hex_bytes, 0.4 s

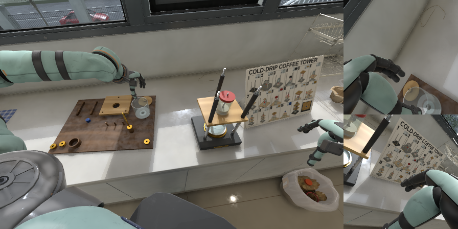R 342 330 160, 0 100 0, 38 0 93, 81, tips 13 -10 103, 18 89 104, 3 90 105. L -154 361 432, 2 100 2, -28 2 -96, 56, tips 13 -5 105, 20 -73 105, 5 -74 105. Base. Head 22 45. Camera 1384, -3 77 64, 100 4 0

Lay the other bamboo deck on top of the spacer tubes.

8008008008008008000008008008008008008008008008004157B0A3E7E88006834EA800800800800800800800800800800800800800800
